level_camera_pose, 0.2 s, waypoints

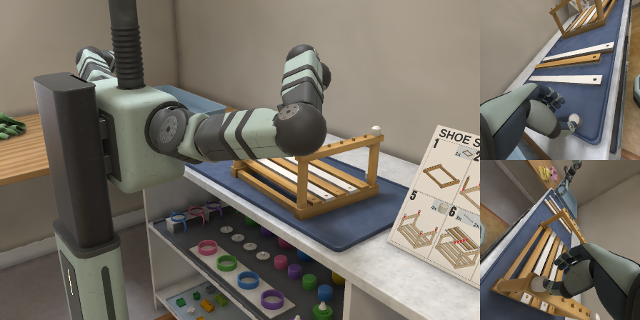R 141 412 1155, 14 99 7, -29 -3 96, 31, tips 11 17 104, 18 61 105, 3 61 106, -11 61 102. L -329 568 1779, 1 96 -27, -100 0 -2, 38, tips 13 -14 104, 18 -65 105, 3 -65 105, -10 -65 102. Base. Camera 634, -1 38 93, 100 2 0
R535603539514599507471497596031t500500500i500500500m500500500r500500500 L418642695501596473400500498038t500500500i500500500m500500500r500500500 B500500500

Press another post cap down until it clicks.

R535603539513599507471497596030t501501501
